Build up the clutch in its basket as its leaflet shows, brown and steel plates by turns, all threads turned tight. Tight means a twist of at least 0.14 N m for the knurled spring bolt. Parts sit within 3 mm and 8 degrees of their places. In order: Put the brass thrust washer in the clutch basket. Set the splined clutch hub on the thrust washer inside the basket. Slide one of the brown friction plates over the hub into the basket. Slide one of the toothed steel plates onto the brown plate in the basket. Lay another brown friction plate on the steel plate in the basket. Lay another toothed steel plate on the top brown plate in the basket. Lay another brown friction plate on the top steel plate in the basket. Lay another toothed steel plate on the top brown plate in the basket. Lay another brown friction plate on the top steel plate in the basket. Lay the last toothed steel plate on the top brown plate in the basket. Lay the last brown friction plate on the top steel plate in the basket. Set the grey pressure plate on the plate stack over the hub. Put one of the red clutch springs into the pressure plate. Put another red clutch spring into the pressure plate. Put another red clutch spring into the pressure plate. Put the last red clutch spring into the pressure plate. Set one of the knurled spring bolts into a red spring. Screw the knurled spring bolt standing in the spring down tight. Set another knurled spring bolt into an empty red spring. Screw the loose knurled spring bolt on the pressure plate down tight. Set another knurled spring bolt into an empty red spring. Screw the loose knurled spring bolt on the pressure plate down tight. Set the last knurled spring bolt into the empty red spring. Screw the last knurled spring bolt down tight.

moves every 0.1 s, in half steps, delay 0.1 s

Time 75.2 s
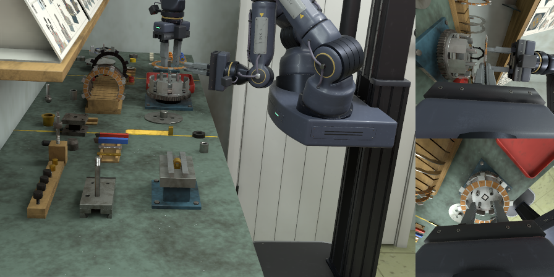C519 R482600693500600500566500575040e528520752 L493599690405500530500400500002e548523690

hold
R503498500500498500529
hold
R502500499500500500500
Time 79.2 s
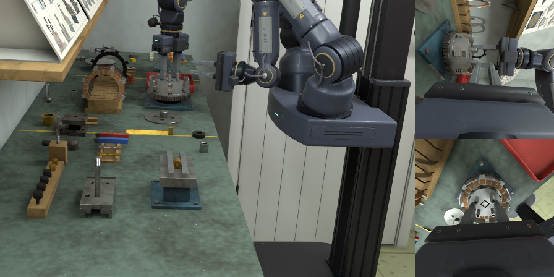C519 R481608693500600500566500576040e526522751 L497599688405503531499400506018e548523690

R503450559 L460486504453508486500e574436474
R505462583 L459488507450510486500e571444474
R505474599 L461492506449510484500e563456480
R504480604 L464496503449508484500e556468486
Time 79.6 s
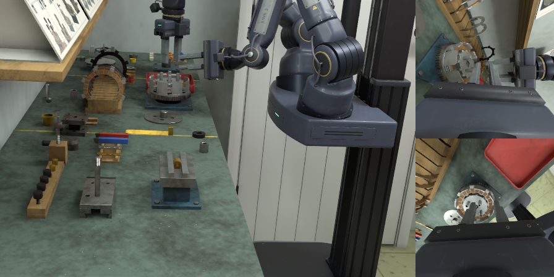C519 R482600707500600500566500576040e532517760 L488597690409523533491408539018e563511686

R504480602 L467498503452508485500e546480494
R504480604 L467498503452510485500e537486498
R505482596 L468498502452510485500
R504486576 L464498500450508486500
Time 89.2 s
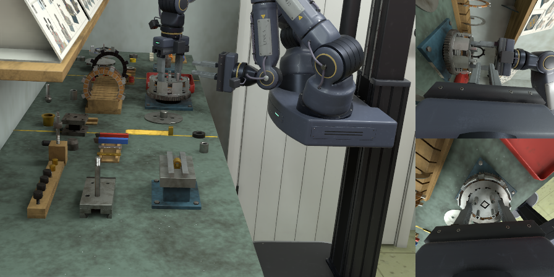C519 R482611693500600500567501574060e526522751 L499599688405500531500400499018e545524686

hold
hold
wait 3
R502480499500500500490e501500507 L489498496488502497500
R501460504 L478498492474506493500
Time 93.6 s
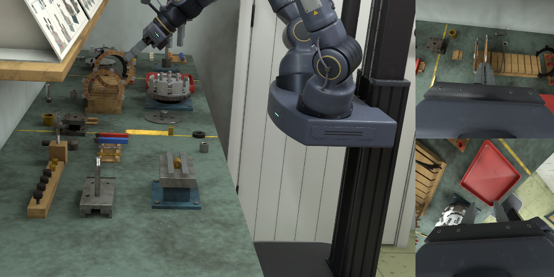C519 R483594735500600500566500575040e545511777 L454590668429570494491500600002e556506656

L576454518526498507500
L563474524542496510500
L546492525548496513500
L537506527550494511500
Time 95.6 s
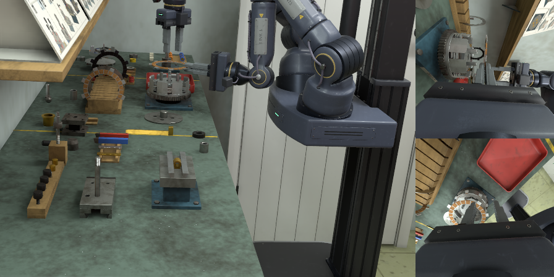C519 R482593709500600500566500575040e536514765 L493600690404500529500400500002e547523689

R501510418
R501524440
R499532470
R501532489
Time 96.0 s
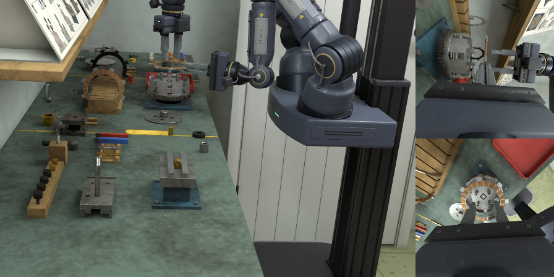C519 R482597694500600500566499575040e529518754 L493599690404500530500400500002e547523689

R503520500
R503508500
hold
hold
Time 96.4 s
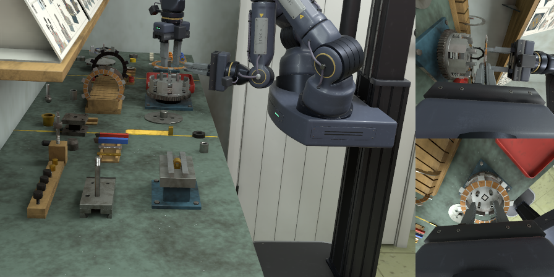C519 R482601693500600500566500575040e528520752 L493599690405500530500400500002e547523689

R501496502500498500529
hold
hold
R503498500
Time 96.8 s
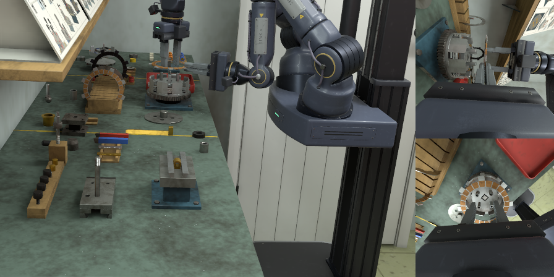C519 R482600693500600500566500575040e528520752 L493599690405500530500400500002e547523689

hold
hold
hold
L502498499500500500516
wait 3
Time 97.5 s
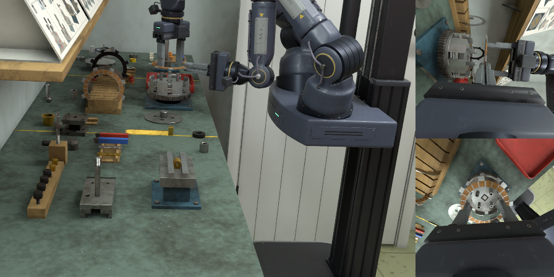C519 R482600693500600500566500575066e528520753 L493599690405500530500400500002e547523689

hold
hold
L509500498
L521500494
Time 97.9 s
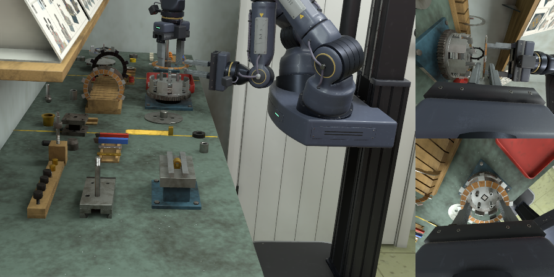C519 R482600693500600500566500575066e528520753 L493599690405500530500400500018e547523689

R502508499 L529498492
R502522499 L529498492
R501534502 L521498494
R501538502 L510500497
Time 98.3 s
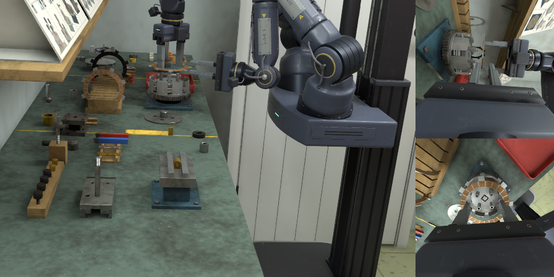C519 R482603693500600500566500575066e527520752 L498599688405500530500400500018e547524689

R503536500500502500500
R502528499
R502518499
hold
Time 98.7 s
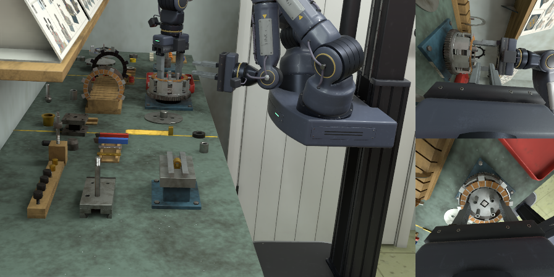C519 R482610693500600500566500575067e525523751 L499599688405500530500400500018e546524689

hold
hold
R503498500498500501490
hold
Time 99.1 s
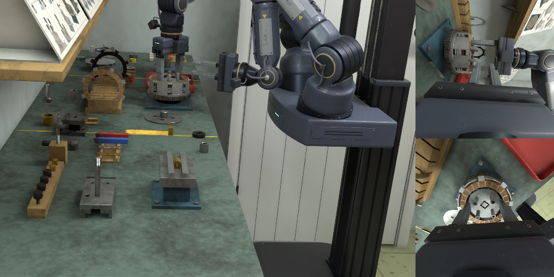C519 R482612693500600500566500575067e525523751 L499599688405500530500400500018e546524689

hold
hold
hold
hold
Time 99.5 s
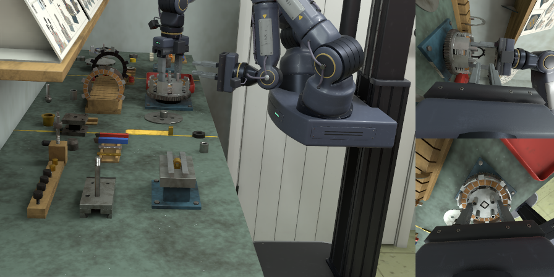C519 R482611693500600499566501575057e525523752 L499599688405500530500400500018e546524689

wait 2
R502480499500500500484 L490494500488502497500e522478498
R501462504 L476490499474506493500e544456491
R503448523 L466486499463508489500
R503448546e521480539 L460488498453510486500
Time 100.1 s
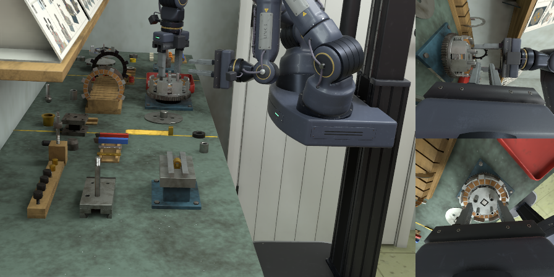C519 R482606694500600499566501575054e526521752 L495598688406508532496401513018e551520689

R505460570e525480554 L460492498450510486500
R504472592503500500500e532478559 L462496497450510486500
R505480596 L466500496453508486500
R505480596 L466502496452508485500
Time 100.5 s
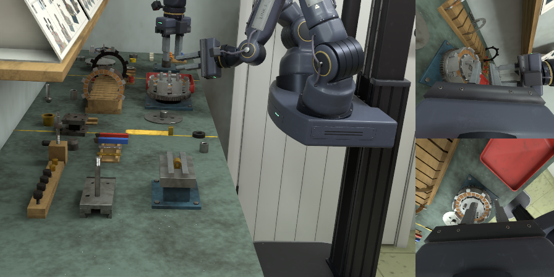C519 R482599711499600500566500575041e533516763 L486597688410529532490413548018e564509684

R505480596 L468504495452510485500
R506482590 L468504495450510486500e523494507
R504486569 L465506492450508486500e516500513
R503488546 L464506493452508485500e505502509
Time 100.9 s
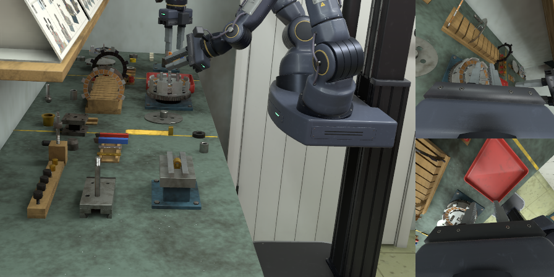C519 R483595730499600500566500575041e542512774 L479598687416549525486437577018e571505683

R503492523 L457504491452510485500
L450502489452510485500
L439500487453508486500
L428498486454508488500
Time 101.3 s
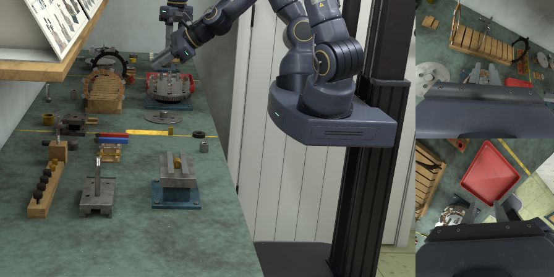C519 R483594735500600500566500575041e545511777 L468599685424564510487470595018e569506682

L423502487461506490500
L426508487471506492500
R502498499500498500500 L440518492482504494500
L454524493492502496500
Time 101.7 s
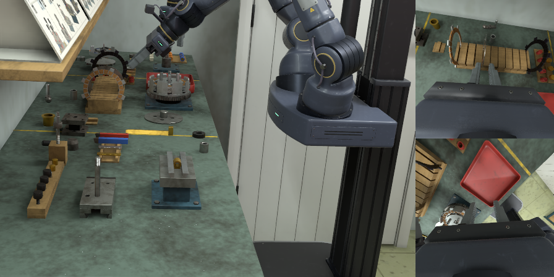C519 R483594735500600500566500575041e545511777 L451600682429570495491497600018e556510675

L465528495
L475524497498500501500
L488514497
hold
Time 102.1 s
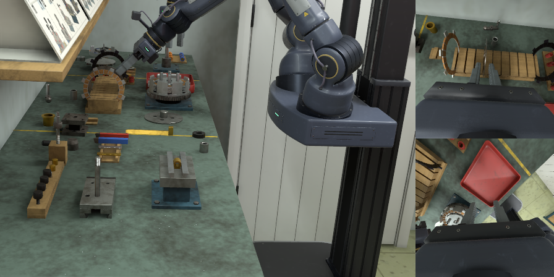C519 R483594735500600500566500576041e545511777 L444606682430571493491500600018e547516675

L502498499
hold
L502498499500500500482
hold
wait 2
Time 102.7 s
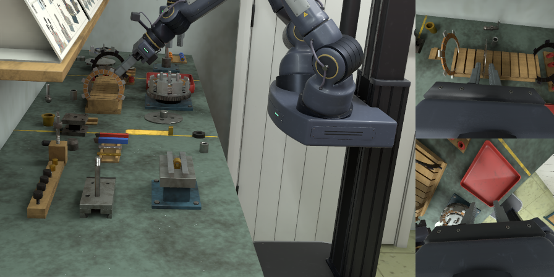C519 R483594735500600500566500576041e545511777 L443606682430571493491500600018e546517675

hold
hold
L503496500
L504476499
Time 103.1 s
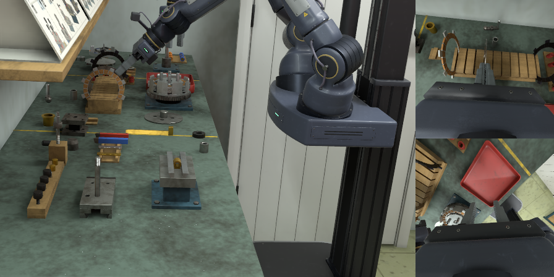C519 R483594735500600500566500576041e545511777 L443606682430571493491500600001e546517675

L510452500
L534434501
L561430505503500500500
L580426508506500501500
